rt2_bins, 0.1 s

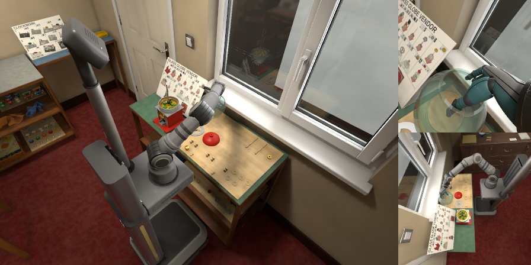R 600 192 1020, -10 29 -95, 94 35 0, 51, tips 13 -3 105, 13 85 105, 5 37 62. Base. Camera -232 -569 1920, 46 49 -74, 73 -68 0

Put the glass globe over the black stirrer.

0 123 135 145 128 128 128 0 128 128 128 128 128 128 128 128 128 128 128 128
